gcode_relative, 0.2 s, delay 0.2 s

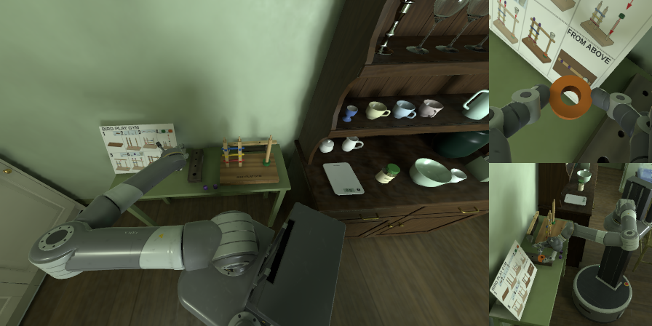R 633 -247 945, 67 -28 -69, -34 -94 6, 43, tips 0 -34 175, 30 103 173, 0 32 177, -30 96 176. Base. Head -62 52. Camera -25 90 1693, 29 -54 -79, -88 -47 0

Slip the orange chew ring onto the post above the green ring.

G91 G1 X-28.2 Y-31.7 Z25.4 A0.0 B0.4 C-0.9 S28.5
